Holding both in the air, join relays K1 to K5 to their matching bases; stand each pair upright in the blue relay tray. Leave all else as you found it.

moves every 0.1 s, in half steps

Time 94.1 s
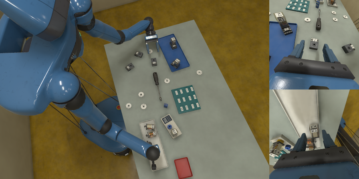C565 R496860303492596525405500470054e431806328 L507859483512556418401500486064e448796477

L492512498504508502500
hold
hold
hold
hold
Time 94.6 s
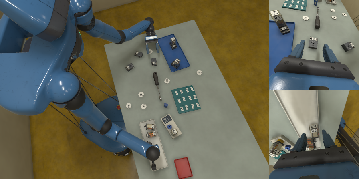C565 R496860303492596525405500470054e431806328 L507860482510558419401500488064e449796477

R498512502 L502514494
R498524502 L502528486
R498538504 L501540480
R498544506 L501546480
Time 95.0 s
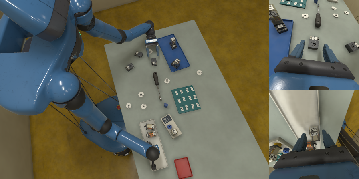C565 R495867304492596525405500470054e431806328 L507867479510557419401500488064e451795477

R496540506 L503540482
R498530504 L502530486
R500520502 L500520492
R500510502 L500510496
